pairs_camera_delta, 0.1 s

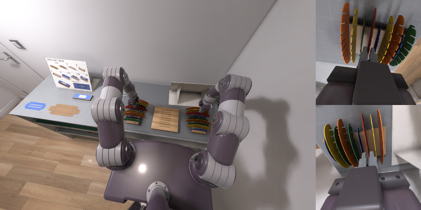R 360 45 876, 0 55 84, 15 -83 54, 10. L -200 5 925, -1 55 84, -15 83 -54, 10. Base. Camera 873, 0 -55 -84

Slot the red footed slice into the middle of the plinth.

R: position x=+0 y=+0 z=+0 rotation rx=-0.1 ry=+0.0 rz=+0.0 | L: position x=-1 y=+0 z=+1 grip=-10 | base forward=+0 left=+0 turn_left=+0.0
